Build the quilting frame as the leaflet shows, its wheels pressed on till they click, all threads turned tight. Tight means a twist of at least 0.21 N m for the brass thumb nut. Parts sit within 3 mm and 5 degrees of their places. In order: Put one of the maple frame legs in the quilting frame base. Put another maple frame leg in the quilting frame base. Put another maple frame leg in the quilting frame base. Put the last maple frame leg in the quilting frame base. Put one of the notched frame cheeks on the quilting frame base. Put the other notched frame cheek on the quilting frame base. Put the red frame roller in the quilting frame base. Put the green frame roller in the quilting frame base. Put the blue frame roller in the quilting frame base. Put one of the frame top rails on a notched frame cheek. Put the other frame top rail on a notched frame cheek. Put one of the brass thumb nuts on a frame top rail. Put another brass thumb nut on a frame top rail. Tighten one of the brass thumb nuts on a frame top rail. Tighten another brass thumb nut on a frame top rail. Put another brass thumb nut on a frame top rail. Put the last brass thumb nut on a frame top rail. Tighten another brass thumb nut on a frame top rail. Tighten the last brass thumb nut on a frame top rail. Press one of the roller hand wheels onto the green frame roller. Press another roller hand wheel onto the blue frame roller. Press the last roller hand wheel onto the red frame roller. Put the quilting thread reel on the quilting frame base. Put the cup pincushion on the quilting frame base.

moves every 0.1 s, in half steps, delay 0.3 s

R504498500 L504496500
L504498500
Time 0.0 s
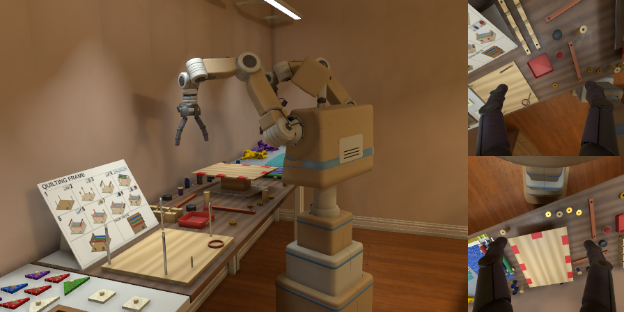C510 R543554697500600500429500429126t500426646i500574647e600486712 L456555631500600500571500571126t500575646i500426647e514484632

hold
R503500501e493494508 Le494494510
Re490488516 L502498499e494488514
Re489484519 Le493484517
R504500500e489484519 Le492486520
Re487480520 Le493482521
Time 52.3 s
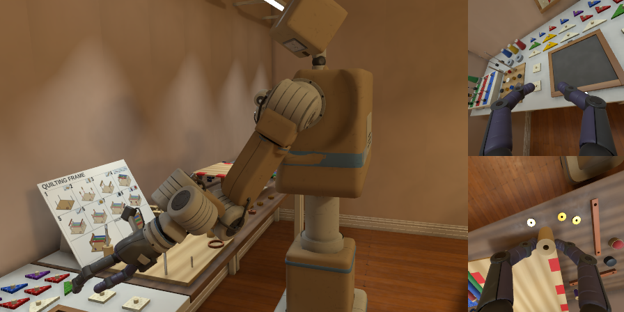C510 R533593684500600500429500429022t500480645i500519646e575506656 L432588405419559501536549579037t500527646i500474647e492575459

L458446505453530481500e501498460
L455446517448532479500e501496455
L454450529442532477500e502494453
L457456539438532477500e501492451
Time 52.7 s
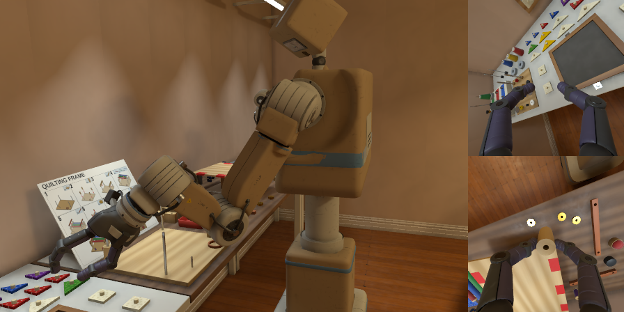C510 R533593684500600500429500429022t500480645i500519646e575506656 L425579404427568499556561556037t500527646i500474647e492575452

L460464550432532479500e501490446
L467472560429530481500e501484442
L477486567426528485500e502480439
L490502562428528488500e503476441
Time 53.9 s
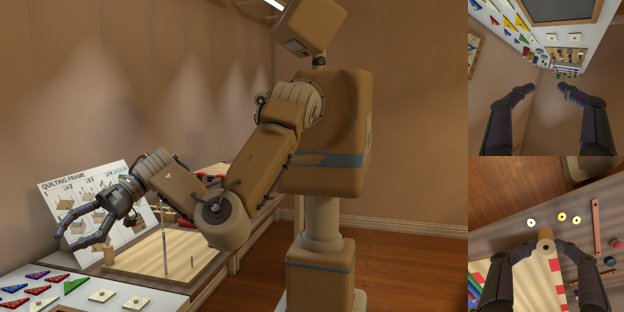C510 R533593684500600500429500429022t500480645i500519646e576506656 L415577428432544442572523434037t500527646i500474647e494563415

L525526483481516493500e501484484
L518516487487510495500e502490490
L510508493494504496500
L505502496
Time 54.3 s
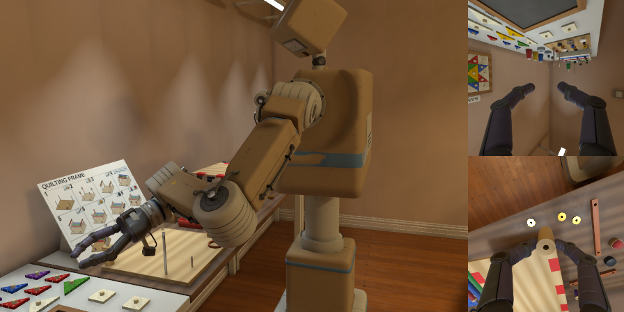C510 R533593684500600500429500429022t500480645i500519646e576506656 L422585426423533445559502419037t500527646i500474647e495557407

hold
hold
hold
hold
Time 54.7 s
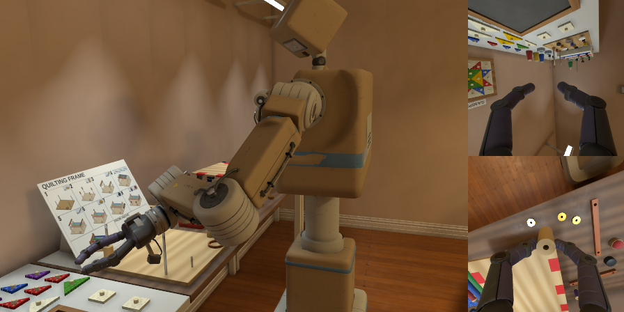C510 R533593684500600500429500429022t500480645i500519646e575506656 L424587425422532446556498417037t500527646i500474647e496556406

L501498497
L500498496
hold
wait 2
L502498499500502500500
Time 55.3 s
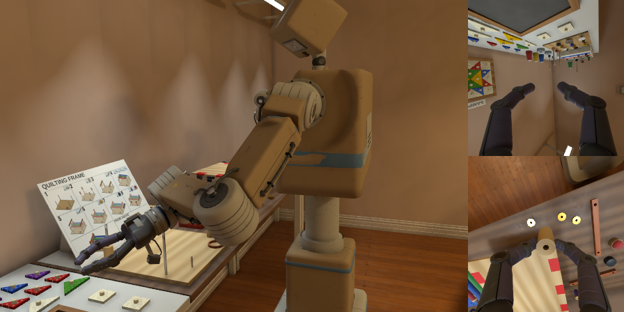C510 R533593684500600500429500429022t500480645i500519646e575506656 L423587425422533446557498418037t500527646i500474647e496555406

L500500504502504499500
L494502516503506496500
L489506532505512493500e483494511
L483508548508518489500e474486510
L481510562511524486500e468482511
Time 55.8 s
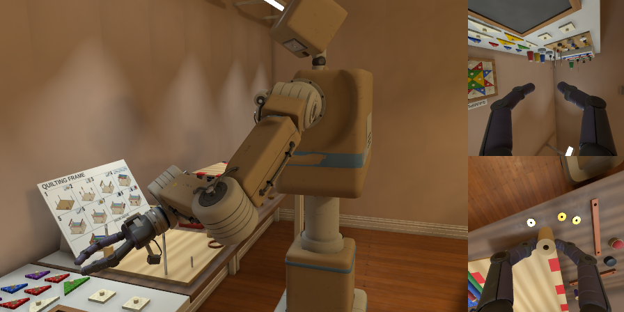C510 R533593684500600500429500429022t500480645i500519646e575506656 L423587425422533448555498417037t500527646i500474647e495555405

L481512576511530481500e463478516
L485512583509534478500e459470516
L491510587508536476500
L497510586507538474500e454456516
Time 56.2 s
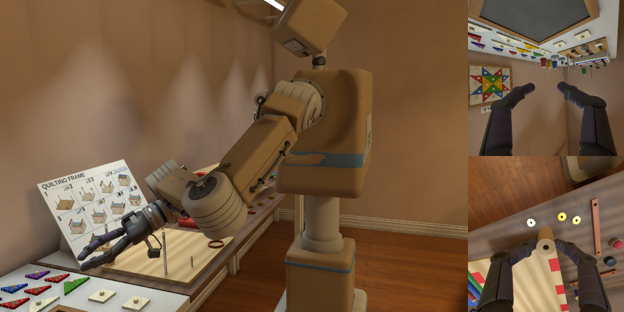C510 R533593684500600500429500429022t500480645i500519646e575506656 L419590437419543461543499410037t500527646i500474647e491553407

L506508581506540471500e453446514
L515506573501542466500e455438513
L525504561498540463500e459438511
L532504542495536462500e466434508
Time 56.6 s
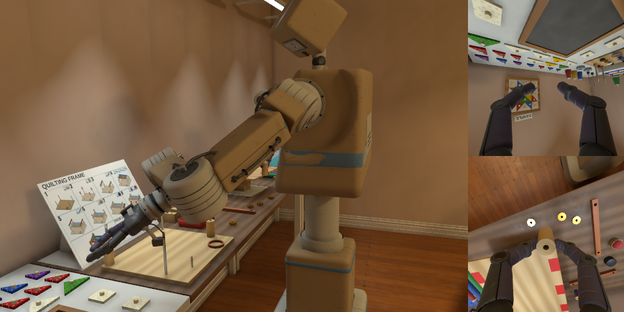C510 R533593684500600500429500429022t500480645i500519646e575506656 L417594456420558484518498402037t500527646i500473647e483547411

L539502526492532461500e471432505
L546500507492530460500e481430498
L549496492490524461500e486432498
L552492479490520461500e492434497
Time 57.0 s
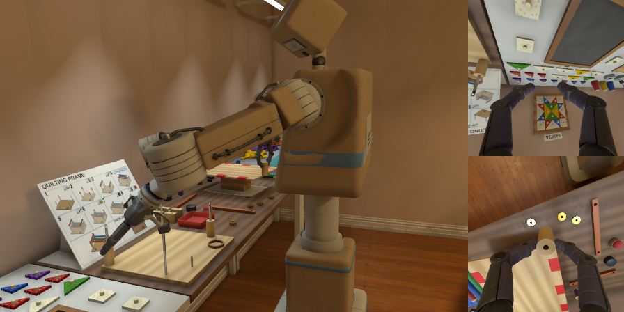C510 R533593684500600500429500429022t500480645i500519646e576506656 L422596468436576502490495401037t500527646i500473647e474534413

L554488469490514461500e496436495
L553484463491510462500e499442494
Re493498499 L552482461492508464500e505448496
L554480460492504466500e506452495
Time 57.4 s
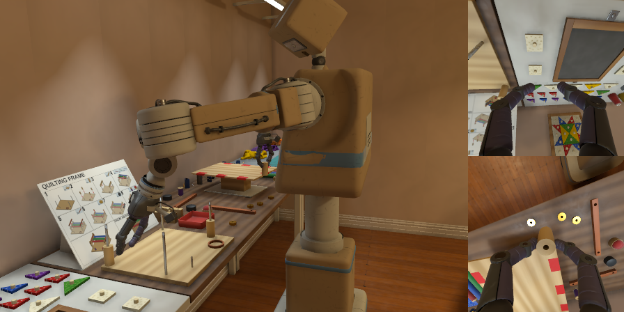C510 R533593684500600500429500429022t500480645i500519646e576506656 L433596466460591505472493404037t500527646i500473647e471520413

L551480464494502470500e507456497
L545480469496500473500e507464497
L537480475498498477500e506474495
L529484482500498482500e505480497
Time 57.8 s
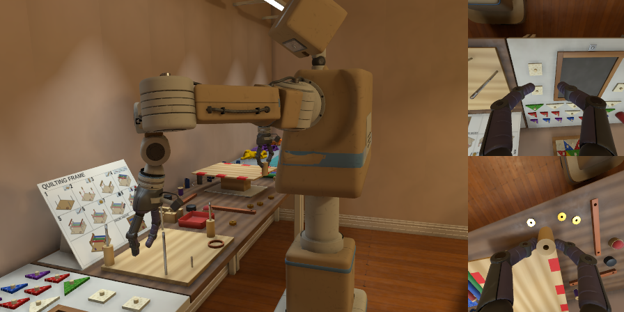C510 R533593684500600500429500429022t500480645i500519646e576506656 L445592459483599501466495406037t500527646i500473647e473509410

L523488487500500487500e503486501
L514492491498500492500e499490503
L506496495
hold
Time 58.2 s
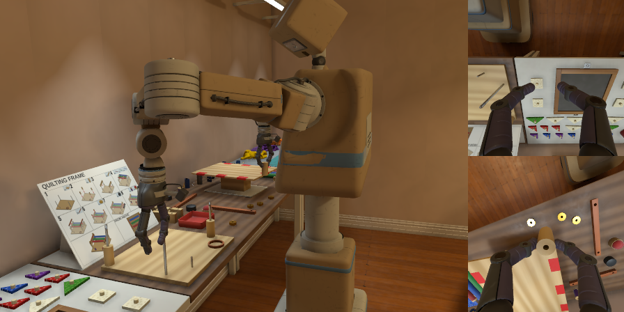C510 R533593684500600500429500429022t500480645i500519646e575506656 L452589454498600501467500406037t500527646i500473647e475503409

hold
hold
B502494495
B505483486
B509470476
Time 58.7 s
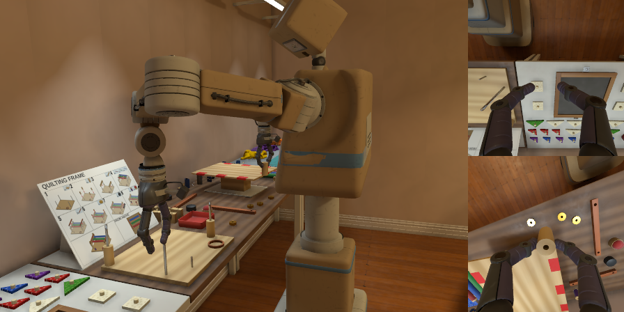C510 R533593684500600500429500429022t500480645i500519646e576506656 L453589453500600500467500406037t500527646i500473647e475502409

L504494509 B513457466
B515447458
B516442454
B517439451
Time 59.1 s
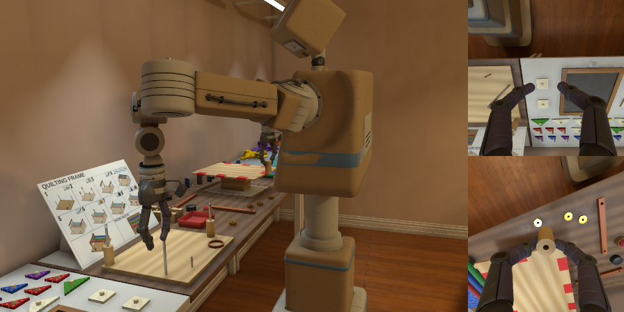C510 R539592690500600500427500432022t500480645i500519646e581506662 L452589463500600500463500407037t500527646i500473647e472502419

B517440451
B516443454
B515448459
B512458466
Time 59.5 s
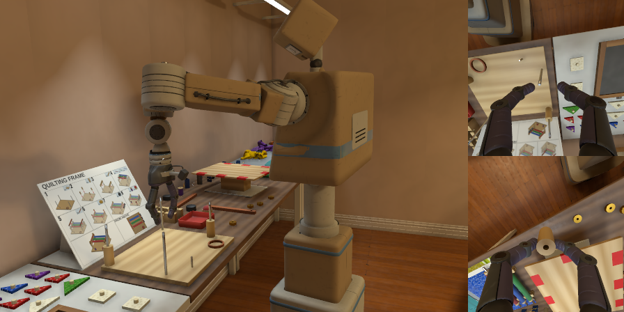C510 R566593718500600500419500442022t500480645i500519646e603506683 L449589503500600500451500413037t500527646i500473647e463502455

B509470476
B505485488
B504492493
B507489489
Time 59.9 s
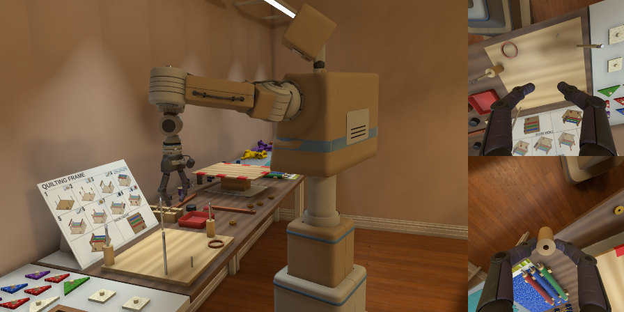C510 R593593738499600500412499452022t500480645i500519646e626506699 L452588540500600499441499419037t500527646i500473647e460502490

B515479480
L505494511500500500500 B523467470
B529457461
B533450455
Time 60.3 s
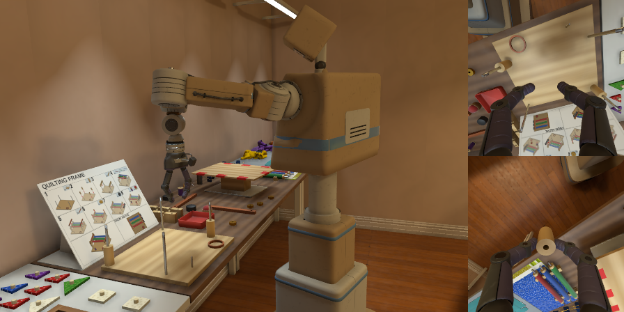C510 R600592741500600500411500455022t500480645i500519646e632506703 L452589548500600500439500421037t500527646i500473647e459502499

B536446451
B536446451
B534448453
B531452457
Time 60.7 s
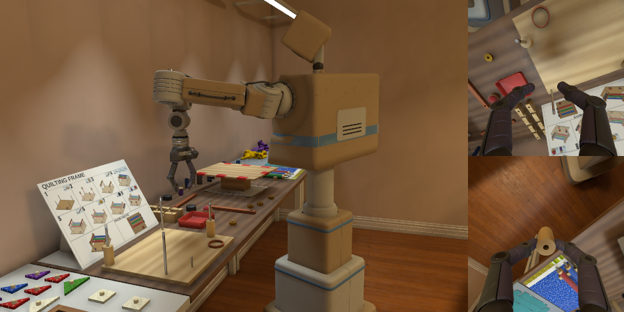C510 R620593759500600500406500465022t500480645i500519646e647506716 L453589582500600500431500428037t500527646i500473647e454502532

B527460463
L501498497 B520471473
B513482482
B505493493
